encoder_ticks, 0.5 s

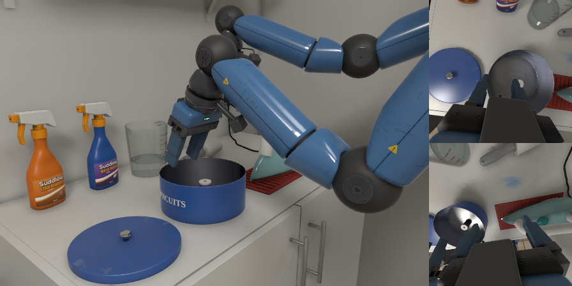R joints -21 59 53 0 -112 21, 676 10 1054, 0 0 -100, 0 -100 0, 94. L joints 4 22 107 2 -104 -3, 615 247 997, 43 0 -91, 0 -100 0, 50. Torso joints 687. Camera 104 740 1217, 63 -73 -26, -76 -65 -1
1812,2715,2653,2048,776,2284,94,2095,2299,3264,2070,866,2009,50,687

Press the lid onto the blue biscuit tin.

1812,2716,2652,2048,776,2284,94,2260,2338,3208,2131,832,1877,53,687
